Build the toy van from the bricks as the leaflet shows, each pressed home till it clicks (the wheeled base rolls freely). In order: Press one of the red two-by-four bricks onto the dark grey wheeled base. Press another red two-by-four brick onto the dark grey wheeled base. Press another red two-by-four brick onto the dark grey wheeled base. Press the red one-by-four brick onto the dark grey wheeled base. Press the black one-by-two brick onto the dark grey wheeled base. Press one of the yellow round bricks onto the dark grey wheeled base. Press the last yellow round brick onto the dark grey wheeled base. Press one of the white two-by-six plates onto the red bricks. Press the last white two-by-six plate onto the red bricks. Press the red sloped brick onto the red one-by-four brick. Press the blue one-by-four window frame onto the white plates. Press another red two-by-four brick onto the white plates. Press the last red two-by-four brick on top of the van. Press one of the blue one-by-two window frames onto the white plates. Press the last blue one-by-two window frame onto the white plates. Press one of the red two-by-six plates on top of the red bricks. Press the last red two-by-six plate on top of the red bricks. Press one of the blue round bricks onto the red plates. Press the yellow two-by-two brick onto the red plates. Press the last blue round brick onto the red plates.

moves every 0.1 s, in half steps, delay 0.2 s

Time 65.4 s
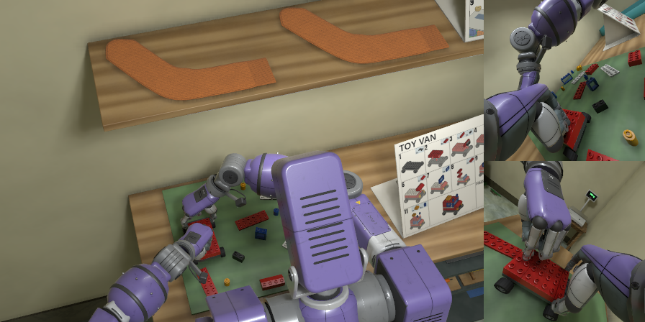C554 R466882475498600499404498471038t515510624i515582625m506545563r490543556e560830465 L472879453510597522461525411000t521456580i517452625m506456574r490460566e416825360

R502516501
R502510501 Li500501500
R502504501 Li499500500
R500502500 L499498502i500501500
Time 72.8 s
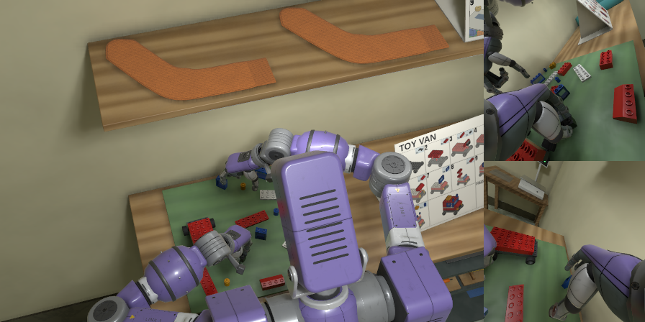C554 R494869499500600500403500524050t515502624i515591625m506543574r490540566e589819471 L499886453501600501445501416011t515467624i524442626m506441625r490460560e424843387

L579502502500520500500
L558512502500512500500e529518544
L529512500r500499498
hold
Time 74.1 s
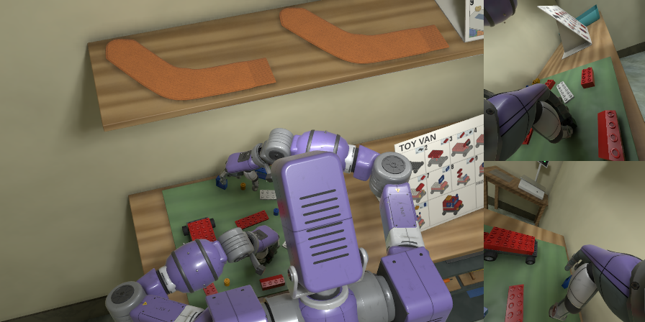C554 R494869499500600500403500524050t515502624i515591625m506543574r490540566e589819471 L514890453504600502435504424011t515467624i524442626m506441625r490458556e431849397

hold
Lt501493498i499504499m500503499
Lt501500500i500501500m500501500
Lt500501500i500499500m500499500
Lt500501500i500498500m500498500
Lt500502500i500498500m500498500
Lt500503500i500497500m500497500
Lt500506500i500492500m500494500r500501504
Lt500503500r500501505
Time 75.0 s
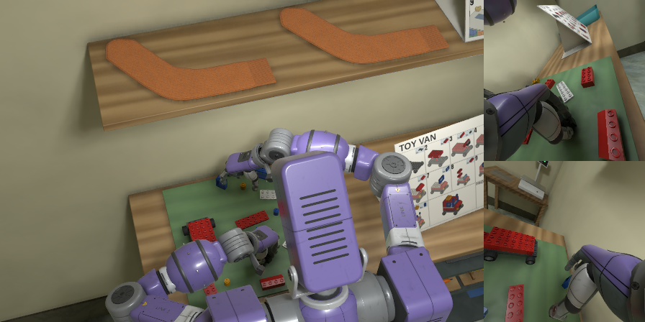C554 R494869499500600500403500524050t515502624i515591625m506543574r490540566e589819471 L514890453504600502435504424018t515471624i524438626m506438625r490458556e431849397

Li499496499m500496500r500501505
Lr500501505
L500486500r500501505
L500464500
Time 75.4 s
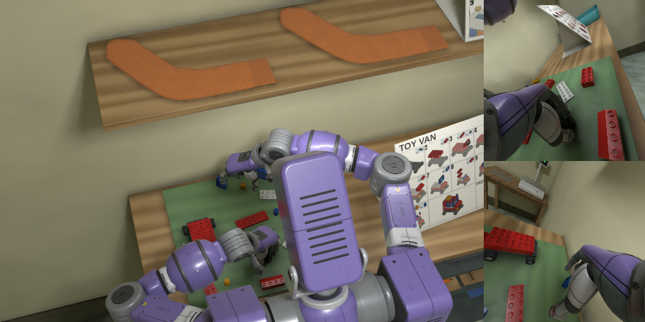C554 R494869499500600500403500524050t515502624i515591625m506543574r490540566e589819471 L514890453504600502435504424026t515474624i524433625m506433625r490459562e431849397

L500458500
L500474500
hold
hold
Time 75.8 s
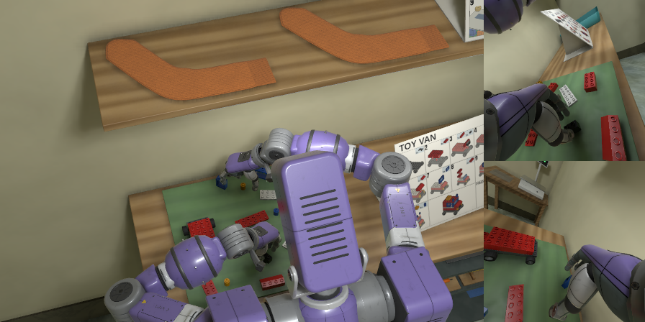C554 R494869499500600500403500524050t515502624i515591625m506543574r490540566e589819471 L513884453504600502435504424026t515474624i523433625m506433625r490460566e430846399

hold
Lt504498500i501495501m500499500
Lt528485497i502477501m500488503r500501507
Lt547466485i503450492m500456502r498492533
Lt546449469i502440479m499437493r495451553
Lt520442457i501453476m498433475r492407532
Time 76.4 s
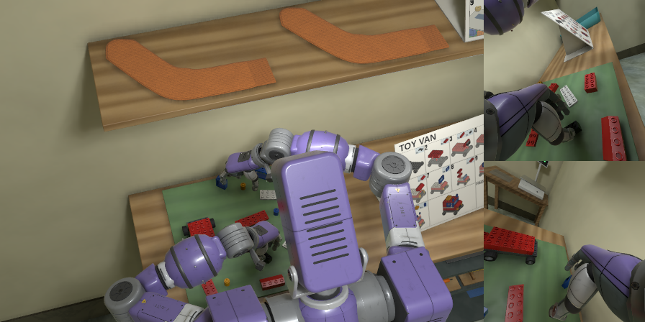C554 R494869499500600500403500524050t515502624i515591625m506543574r490540566e589819471 L513883453504600502435504424030t532466624i525418627m506425628r490461571e430846399

Lt494453463i500476483r492410500
Lt487474479i500490491m499480484r499447481
Lt492492495i498500501m500496496r501483488
Lt498506506i493522517m499522515r502505504
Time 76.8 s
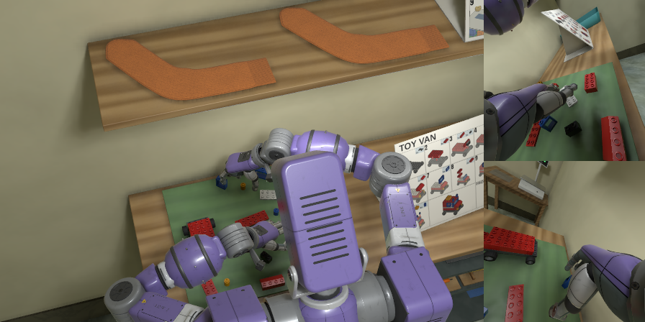C554 R494869499500600500403500524050t515502624i515591625m506543574r490540566e589819471 L513883453504600502435504424031t564402578i527362603m505351607r481369609e430846399

Lt494521512i490555527m499570519r502545517
Lt484535511i493578520m501598486r505587498
Lt471543501i498563507m502579457r507585460
Lt472536494i500536498m503536456r506549447
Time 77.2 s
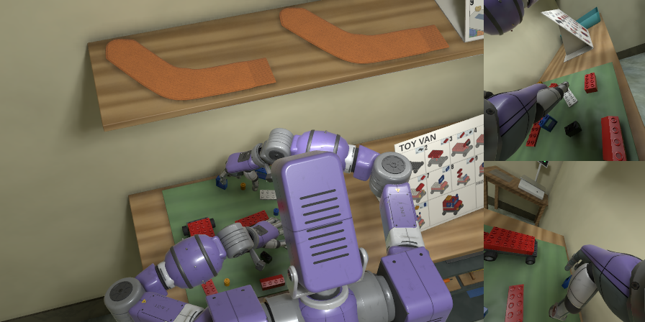C554 R494869499500600500403500524050t515502624i515591625m506543574r490540566e589819471 L513883453504600502435504424000t554411586i517397625m503398626r484391618e430846399

Lt480524493m501508479
Lt491511497i500504499m500502493
Lt496503497i500503499m500500495r500500497
R503502488500504500500t500506500i500494500e508492500 L496490499t498502498i501505499
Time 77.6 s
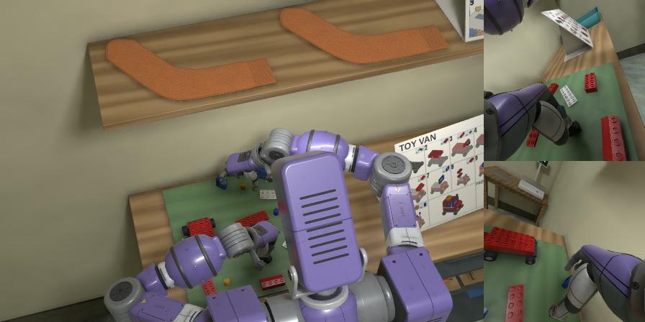C554 R494869499500600500403500524050t515502624i515591625m506543574r490540566e589819471 L513883453504600502435504424000t523454582i516447626m506457578r490460567e430846399

R513508468500510500500t500511500i500489500e525490499 L487472496
R524512444500518500500t500512500i500488500e542490498 L468460489499502502500
R534516424500524500500t500511500i500490500e549494495 L443458480
R537514413499528502500t500505500e545496494 L423464472498502501500
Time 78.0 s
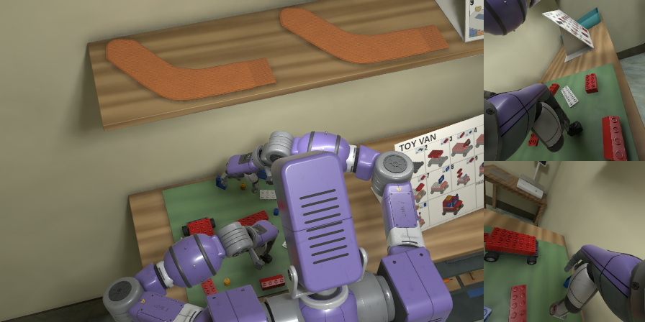C554 R496870495500600500404500528039t515509624i515583625m506543574r490540566e593817471 L512880453504600502434504425000t521456580i517453624m506456574r490460566e428843397

R540514405499530502500t500499500i500499500e541504493 L411470468498502501500
R541516401500532500500t500502500i500499500 L407478467498504501500
R540516403500532500500t501507499i501491499m500500499 L407482467499504502500
R538520409500530500500t500501500i500499500m500500501 L407488467499504502500
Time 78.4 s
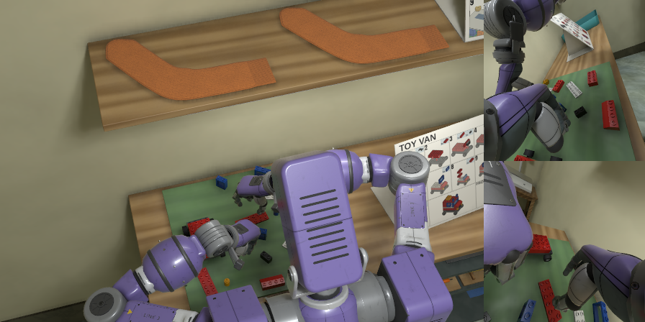C554 R504873477499600501412499547030t515515624i515577625m506543574r490540566e602818470 L496873447502600501433502426000t521456580i518453624m506456574r490460566e419832380

R538528411498526499500t500505499i500495499m500501500 L405490467
R529534427498520499500t499499500i499504500m500500501e490528499 L407492469498502501500
R518538451500514500500 L411492468
R509532476 L422494474499502502500
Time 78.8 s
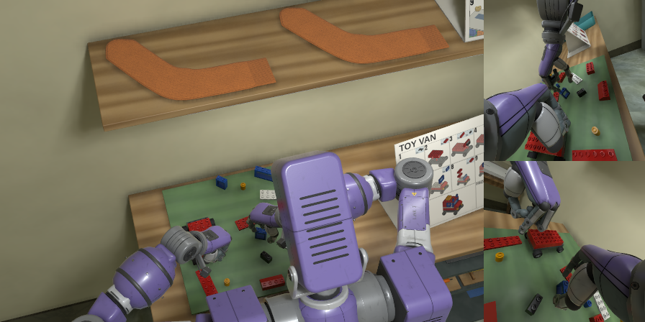C554 R512877458499600501423498563023t515520624i515572625m506544574r490540566e602825469 L477870440502600501432502427000t521456580i518453624m506456574r490460566e416821361

R505518489 L440496479499502502500
L462498487
hold
L496500499
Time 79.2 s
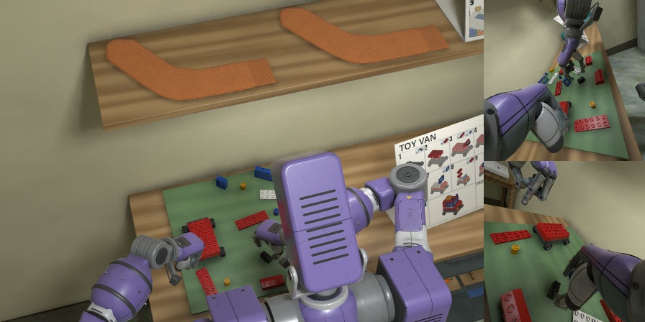C554 R514882453498600502426498567025t515519624i515575625m506543574r490540566e602828469 L462869435501600500431501428000t521456580i518453624m506456574r490460566e417814350

hold
hold
R498512501
R498526501500502500500
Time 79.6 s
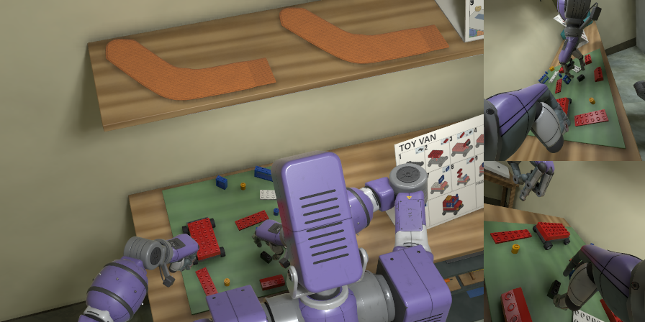C554 R514883453499600501426498567025t515519624i515575625m506543574r490540566e601828469 L461869435500600500431500428000t521456580i518453624m506456574r490460566e417814350

R500530500
R500526500t500502500i500498500
R500520500t500508500i500493500
R498514499t500512500i500489500
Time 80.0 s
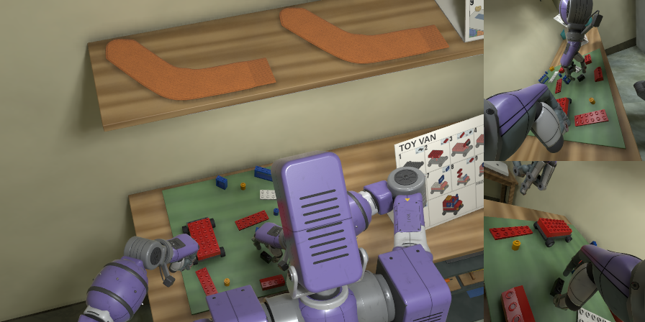C554 R514888453499600501426498567025t515519624i515575625m506543574r490540566e601831468 L461869435500600500431500428000t521456580i518453624m506456574r490460566e417814350

Rt500511500i500489500
R500502500t500501500i500496500
Rt501504499i501496499m500500499
R500502500498500499500t502509497i502490497m500500497r500500497 L500500500
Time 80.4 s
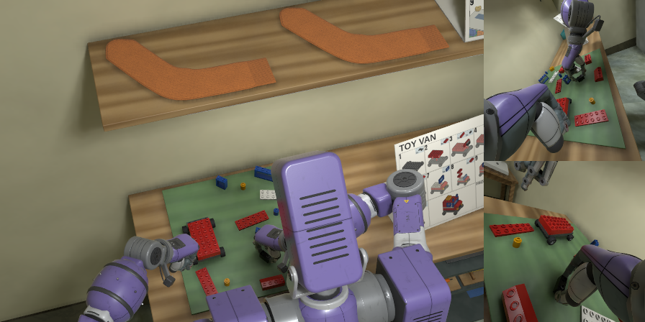C554 R513889453499600501426498567015t514526625i514569626m506543574r490540566e601832468 L461869435500600500431500428000t521456580i518453624m506456574r490460566e417814350

Rt501513496i502487496
Rm500500497r500500497
Rt501515497i502486497m500500497r500500497
Rm500500497
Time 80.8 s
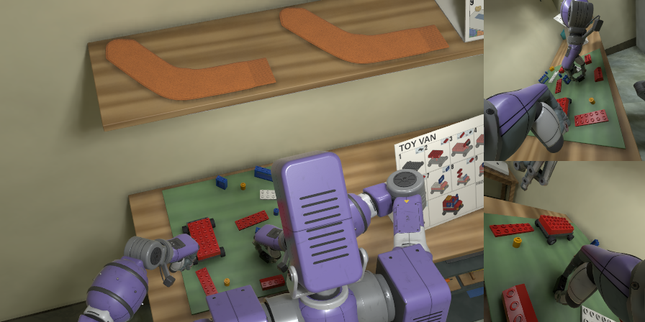C554 R513889453499600501426499567014t515526624i515567625m507543571r490540562e601833468 L461869435500600500431500428000t521456580i518453624m506456574r490460566e417814350

R500496500m500500497r500500497
R495480505500490500500i502486496m500500497r500501497
R485460508500480500500e504460507
R470448516502470501500m500500497r500501498e497448510
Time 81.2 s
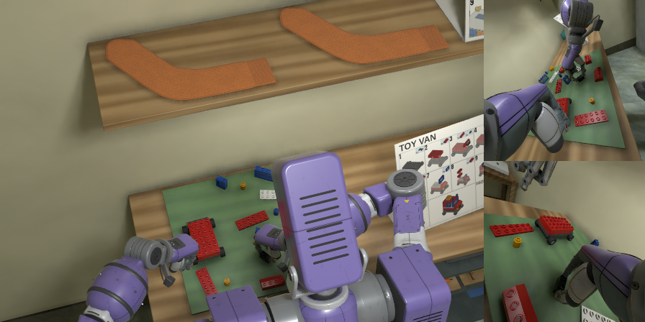C554 R513888453499600500425499566014t515527624i515568626m507543567r490541559e601831468 L461869435500600500431500428000t521456580i518453624m506456574r490460566e417814350

R458454523500466500500e491452510
R448460529500462500500m500501497r500501498e481456509
R444466530500462500500e473460509
R441470531499462502500
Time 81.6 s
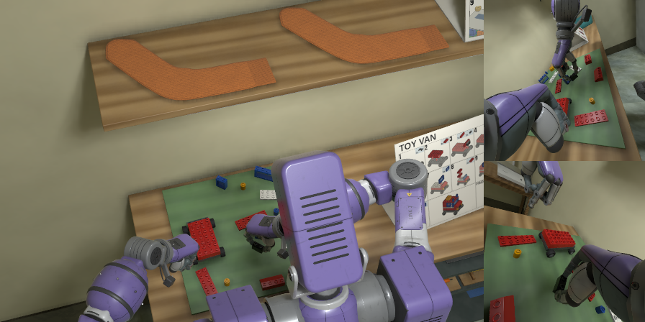C554 R504878459499600501410499543014t515526624i516567625m507544564r490542556e599822470 L461869435500600500431500428000t521456580i518453624m506456574r490460566e417814350

R441476533499464502500 L501500502500502500500
R440480535500464500500 L510502517505510495500
R438482534502462501500 L519506535509518490500
R436484534501462502500 L526508547510524486500
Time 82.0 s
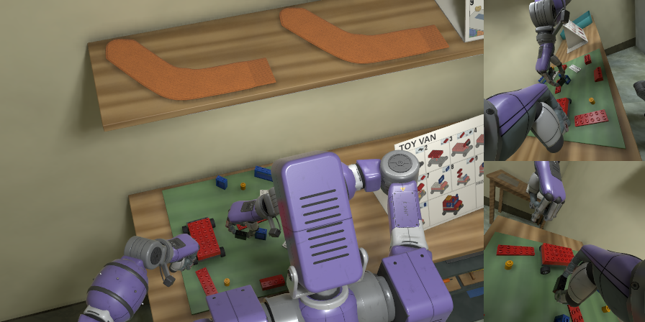C554 R493873464499600500402499522014t515526624i516567625m507544563r490542556e591816471 L462869436501600501429502430000t521456580i518453624m506456574r490460566e417815351

R439488532501462502500 L529508552513528485500
R438492534500462500500 L530508554513530483500
R438496534500464500500 L529512552511528482500
R431500537502464501500 L525520544508522486500e505536555
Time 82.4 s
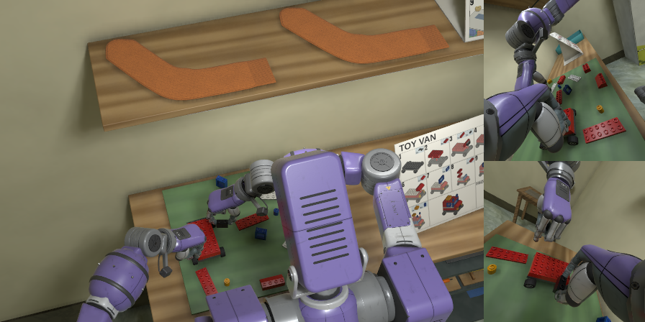C554 R480871472498600500400498495014t515526624i516567625m507544563r490542556e579816471 L468871446513599508418515445000t521456580i518453624m506456574r490460566e416823362

R433508537501468502500 L517524534507516491500
R444518528501476502500 L510524517
R463528521502486501500 L503524505501502498500
R482520512502494501500 L500518500
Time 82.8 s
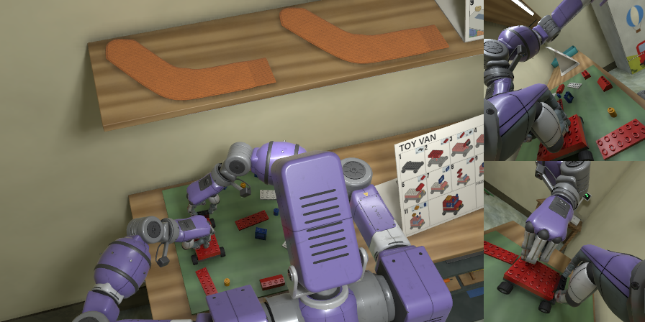C554 R467872478498600499404498473014t515526624i516567625m507544563r490542556e561822467 L472875454521597510413524457000t521456580i518453624m506456574r490460566e417829372

L500512500
hold
R501500502
hold
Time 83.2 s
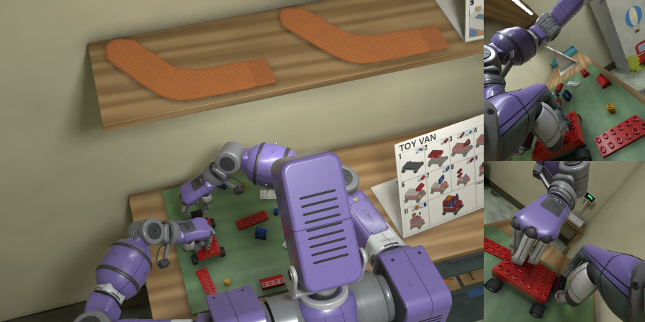C554 R464875480498600499405497470014t515526624i516567625m507544563r490542556e557824465 L472878454522597510413524457000t521456580i518453624m506456574r490460566e417830372

Rt502515496m500501500r500501500
hold
R500500500
hold
hold
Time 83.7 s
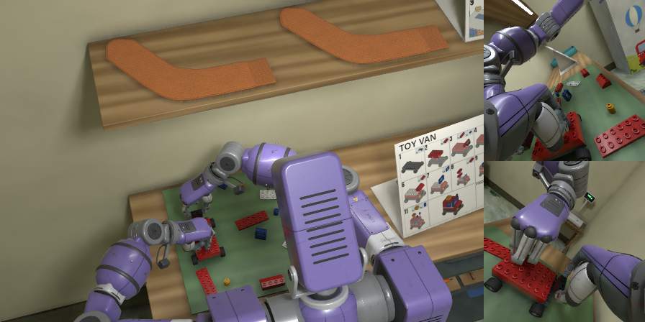C554 R464875480498600500405498470015t515526624i516567625m507545563r490543556e557824465 L472878454522597510413524457000t521456580i518453624m506456574r490460566e417830372

hold
R501506498501498498500
R501514498
R501520498501498498500
R501520498
